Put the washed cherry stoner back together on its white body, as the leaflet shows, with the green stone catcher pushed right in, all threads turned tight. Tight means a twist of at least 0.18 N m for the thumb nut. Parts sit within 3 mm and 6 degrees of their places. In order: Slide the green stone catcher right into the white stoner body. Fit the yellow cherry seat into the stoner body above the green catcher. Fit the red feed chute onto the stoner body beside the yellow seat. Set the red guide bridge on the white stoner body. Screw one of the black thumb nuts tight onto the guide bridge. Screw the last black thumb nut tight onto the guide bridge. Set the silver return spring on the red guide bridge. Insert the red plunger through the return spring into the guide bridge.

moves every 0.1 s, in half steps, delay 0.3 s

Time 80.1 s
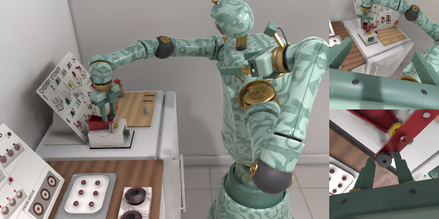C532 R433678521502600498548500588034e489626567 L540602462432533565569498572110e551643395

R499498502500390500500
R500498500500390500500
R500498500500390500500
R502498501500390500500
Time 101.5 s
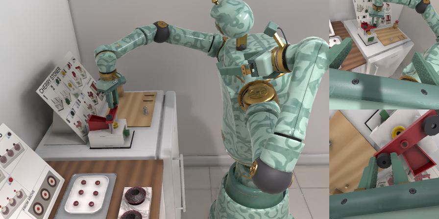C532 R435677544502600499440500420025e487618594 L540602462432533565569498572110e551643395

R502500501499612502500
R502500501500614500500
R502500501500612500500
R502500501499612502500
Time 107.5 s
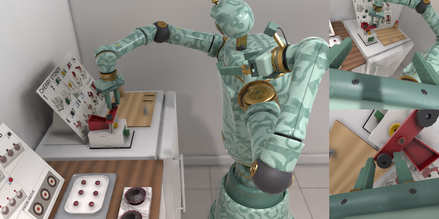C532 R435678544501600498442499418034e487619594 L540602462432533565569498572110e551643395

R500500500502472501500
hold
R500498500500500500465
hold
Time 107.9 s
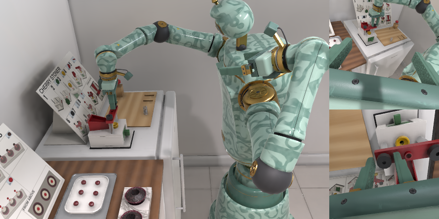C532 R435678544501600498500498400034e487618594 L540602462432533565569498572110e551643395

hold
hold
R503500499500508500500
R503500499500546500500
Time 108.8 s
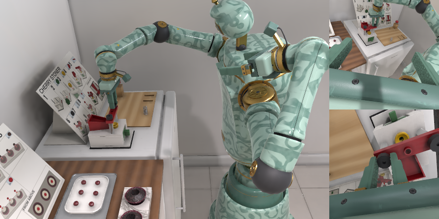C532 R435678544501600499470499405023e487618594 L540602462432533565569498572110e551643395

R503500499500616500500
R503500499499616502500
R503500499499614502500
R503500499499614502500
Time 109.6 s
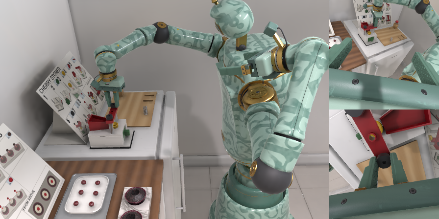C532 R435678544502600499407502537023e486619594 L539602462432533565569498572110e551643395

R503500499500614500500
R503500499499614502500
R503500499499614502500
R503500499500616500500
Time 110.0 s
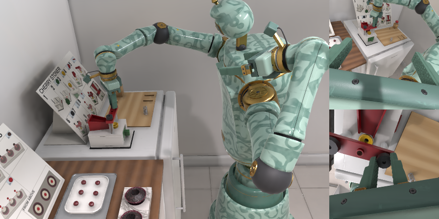C532 R435678544502600499464502593023e486620594 L540602462432533565569498572110e551643395

R503500499498616499500
R503500499500614500500
R503500499500614500500
R503500499499614502500
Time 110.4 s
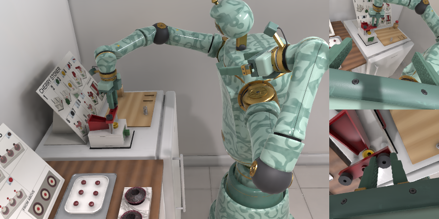C532 R435678544502600499544500590023e486620594 L540602462432533565569498572110e551643395

R503500499499616502500
R503500499499614502500
R503500499497616501500
R503500499497614501500
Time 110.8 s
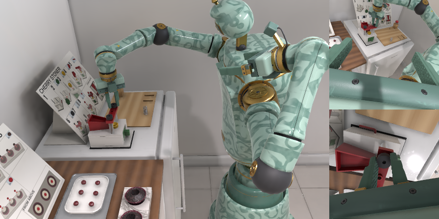C532 R435678544502600499596499529023e486621595 L539602462432533565569498572110e551643395

R503500499500614500500
R503500499500608500500
R503500499500570500500
R503498499500528500500
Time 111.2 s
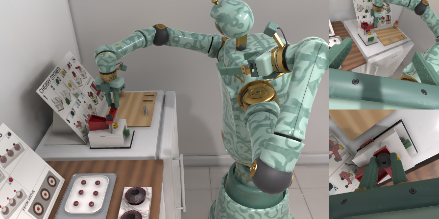C532 R435678544501600499581498441023e485622595 L539602462432533565569498572110e551643395

hold
hold
R503498499500500500511
hold
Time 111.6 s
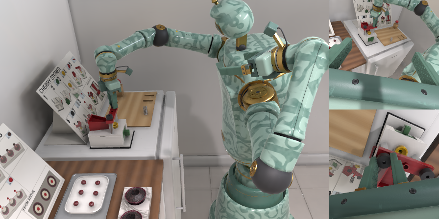C532 R435678544502600499550498413023e485623595 L539602462432533565569498572110e551643395

R500500500500492500500
R500500500500454500500
R500500500500414500500
R502498501500392500500
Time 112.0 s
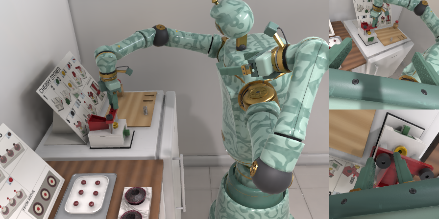C532 R435678544502600499550498413034e485623595 L540602462432533565569498572110e551643395

R502498501500388500500
R500498500500388500500
R500500500500388500500
R500500500500386500500
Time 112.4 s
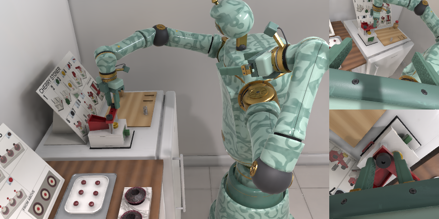C532 R435678544502600499586498448034e486622595 L540602462432533565569498572110e551643395

R502498501500386500500
R501498503500388500500
R502498501500388500500
R500500500500388500500
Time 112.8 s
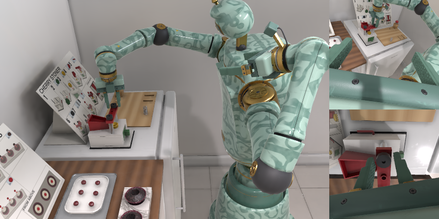C532 R435678543502600498593499536034e486621595 L540602462432533565569498572110e551643395

R500498500500388500500
R500498500500388500500
R502498501499388502500
R502500501500388500500
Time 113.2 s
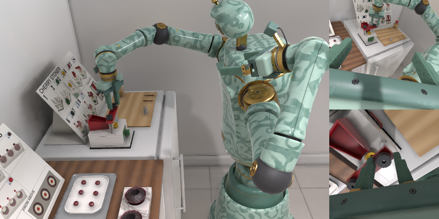C532 R435678544502600498548501588034e486621594 L540602462432533565569498572110e551643395

R501500503500386500500
R500500500500386500500
R500498500500388500500
R500498500500388500500
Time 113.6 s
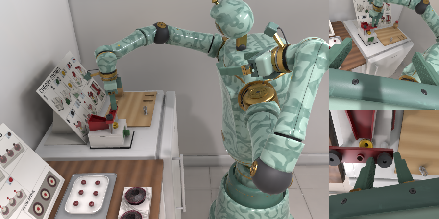C532 R435678544502600498470502596034e486620594 L540602462432533565569498572110e551643395

R502498501500388500500
R502500501500388500500
R502500501500388500500
R500498500500388500500
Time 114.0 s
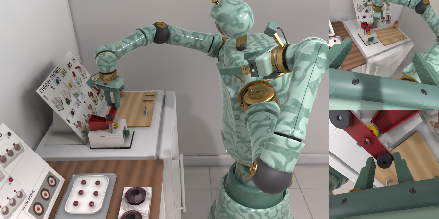C532 R435678544502600498411502545034e486619594 L540602462432533565569498572110e551643395

R500498500500388500500
R500498500500388500500
R502500501500394500500
R502498501500432500500
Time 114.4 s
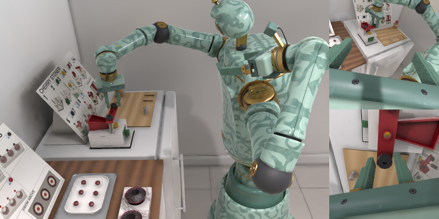C532 R435678544502600498406501466034e486619594 L540602462432533565569498572110e551643395

R502498501500474500500
R500498500
R500500500500500500466
hold
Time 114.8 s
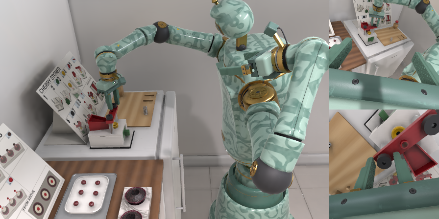C532 R435678544502600498450499413034e487619594 L540602462432533565569498572110e551643395

hold
hold
R500498500500508500500
R500498500500542500500
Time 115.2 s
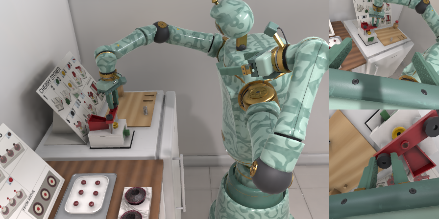C532 R435678544502600498451499413024e487619594 L540602462432533565569498572110e551643395

R500498500500578500500
R502498501500598500500
R502498501500604500500
R502498501500604500500
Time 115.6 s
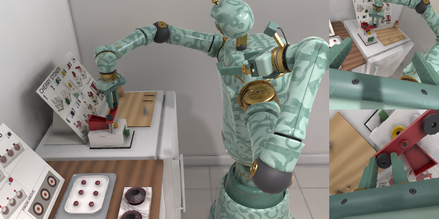C532 R435678544502600498435500424024e487619594 L540602462432533565569498572110e551643395

R502498501500604500500
R502498501500602500500
R502498501500604500500
R502498501500604500500
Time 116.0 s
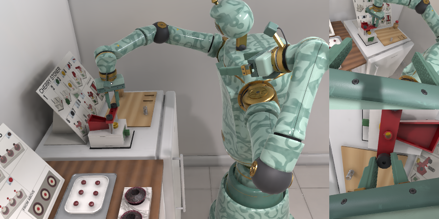C532 R435678544502600498402501479024e486619594 L539602462432533565569498572110e551643395

R502498501500604500500
R502498501500604500500
R502498501500604500500
R503498499500604500500
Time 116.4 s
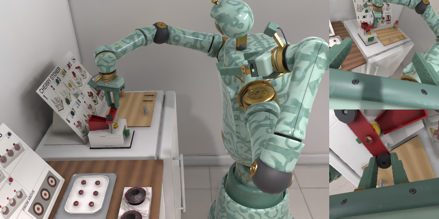C532 R435678544502600498413502550024e486620594 L539602462432533565569498572110e551643395

R503498499500598500500
R503498499500564500500
hold
hold
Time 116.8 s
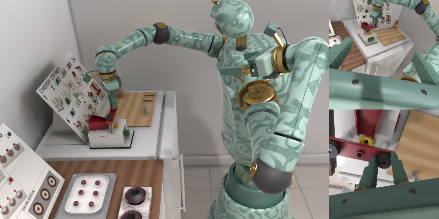C532 R435678544502600498469502595024e486620594 L539602462432533565569498572110e551643395

hold
R503498499500502500510
R503498499500502500509
hold
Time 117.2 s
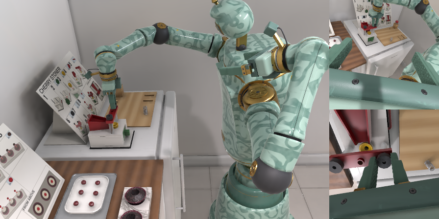C532 R435678544502600498496502600025e486620594 L540602462432533565569498572110e551643395

hold
R499490502
R501470503
R512464509499494508500
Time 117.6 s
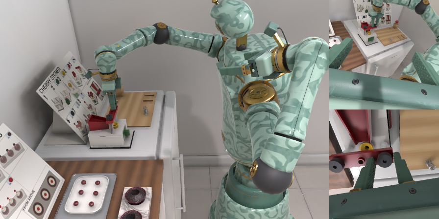C532 R435678543502600498497502600034e486620594 L540602462432533565569498572110e551643395

R528476522499484519500
R542494540498476527500
R553506556494474530500
R557514562493474529504
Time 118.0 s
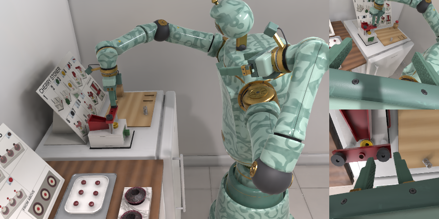C532 R437673545496600498492501600034e488616600 L540602462432533565569498572110e551643395

R558518564491474529500
R559522562491472529500
R559524562491472529500
R557528562489474528500
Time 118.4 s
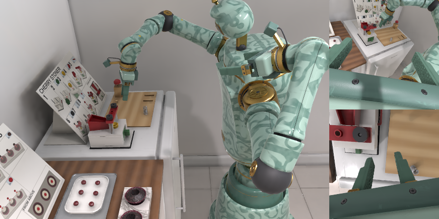C532 R448675558474596491474502597038e496615626 L540602462432533566569498572110e551643395

R555532561488474525500
R552538558486474525500
R549544554483472526500
R539548542481472525500
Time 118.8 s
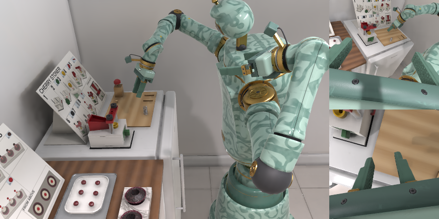C532 R458680569459589480459501591038e506621644 L540602462432533566569498572110e551643395

R521544523481474525500
R508532507486480518500
R504516501
R500504500497498501500
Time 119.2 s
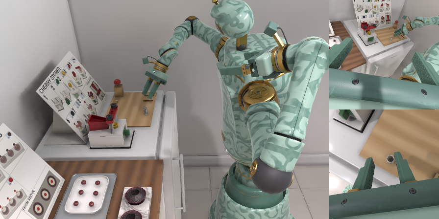C532 R466690580448574459440502580038e530638664 L540602462432533565569498572110e551643395

hold
R500498500
R496510500
R485532500501500503500
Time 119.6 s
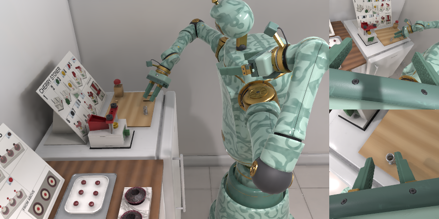C532 R467692580447571454436502577038e533640666 L540602462432533565569498572110e551643395

R481546499e476504490
R483546495
R488538493
R492534493
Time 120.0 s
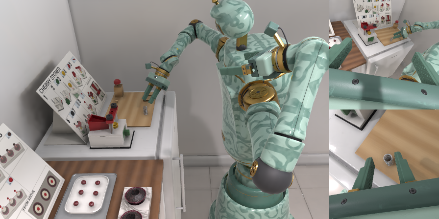C532 R465696580446571454436501577038e532641665 L540602462432533565569498572110e551643395

R493524495
R497512497
R498504499
R500500500
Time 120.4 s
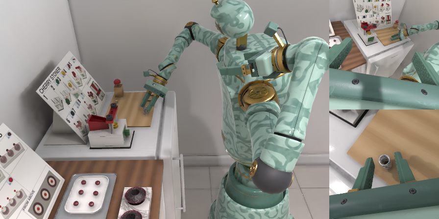C532 R462705578446571454436501577038e526643662 L540602462432533565569498572110e551643395

hold
R501498498500500500462
hold
hold
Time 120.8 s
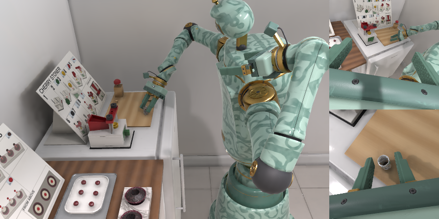C532 R461705578446571455437501577038e526643662 L540602462432533565569498572110e551643395

hold
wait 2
R502478501
R501456498
R495444485
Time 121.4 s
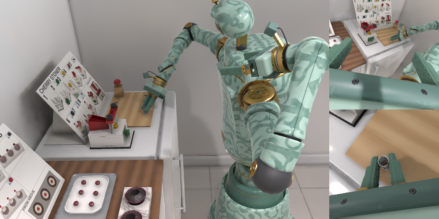C532 R461705578446571455437501577018e525643662 L540602462432533565569498572110e551643395

R487442467
R481438445e451462472
R475432432
R474430425
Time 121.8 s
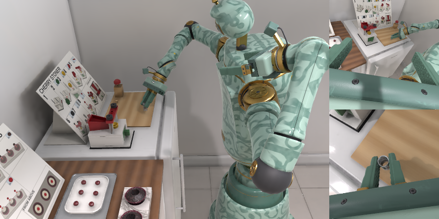C532 R461698577446571454437501577018e526641662 L540602462432533565569498572110e551643395

R472432424500498500500
R470434424
R467436420e445452433
R464440419497500501500e449454428
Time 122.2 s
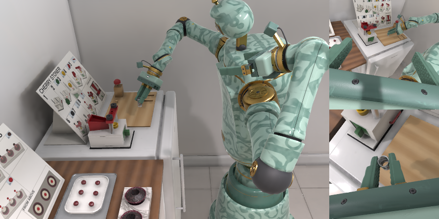C532 R456685564446571454436501577018e514633654 L540602462432533565569498572110e551643395

R461444420
R453452423
R447462427
R450484448499498502500
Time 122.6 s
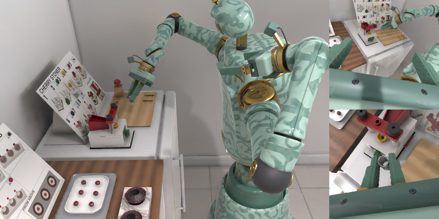C532 R450672547447571454435502576018e502623640 L540602462432533565569498573110e551643395

R458504470
R476510490
hold
hold
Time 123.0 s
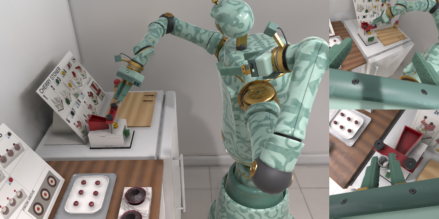C532 R439665532448571453435502576018e493620625 L540602462432533565569498573110e551643395

hold
hold
hold
R490506504
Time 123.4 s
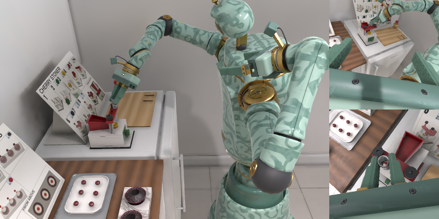C532 R437666531447570452435502576018e493621624 L540602462432533565569498572110e551643395

R477512508
R477516508
R484514507501500503500
R495512502
R498510499
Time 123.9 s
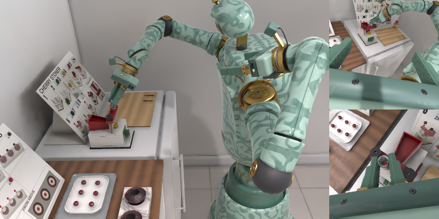C532 R434667532447570452435502576018e492622624 L540602462432533565569498572110e551643395

R500510500
R502510501
R502508501
R502508501
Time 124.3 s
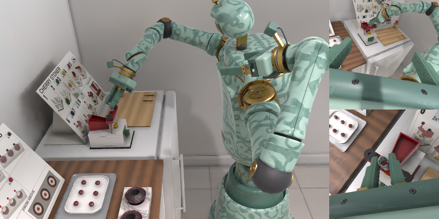C532 R432670533447570453435501576018e492624624 L540602462432533565569498572110e551643395

R502508501
R502508501
hold
hold
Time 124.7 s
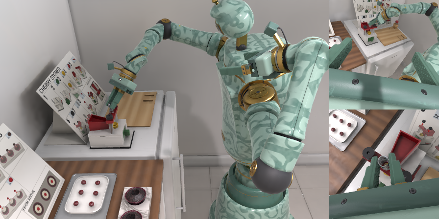C532 R432672533446570453435501576018e492625624 L540602462432533565569498572110e551643395

R500500500501500498511
hold
hold
hold
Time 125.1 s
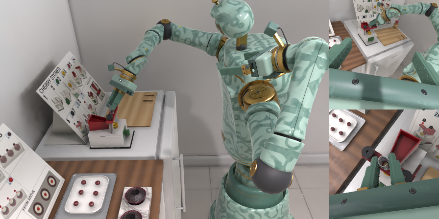C532 R432673533446570453435501576018e491626624 L540602462432533565569498572110e551643395

R504496501
R512478509
R519458523500504500500
R521452549499514502500e528466537
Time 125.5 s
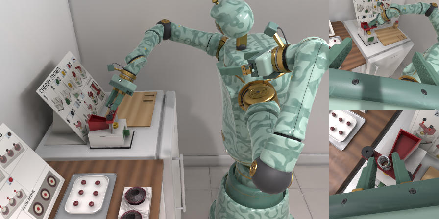C532 R432673533447570453435502576029e491626624 L540602462432533565569498572110e551643395

R516462578499524502500e538470550
R509478602499532502500e544486563
R503494617500536500527e547498566
R498506624499538502500e549504565
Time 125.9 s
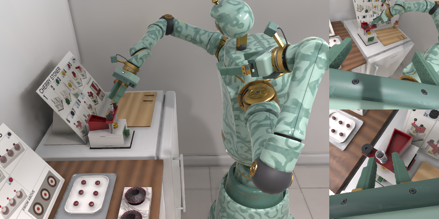C532 R436666540443570456440501580029e495622628 L540602462432533565569498572110e551643395

R495512625499538502500
R493518624499540502500
R493522624500542500500
R493524624502542501500
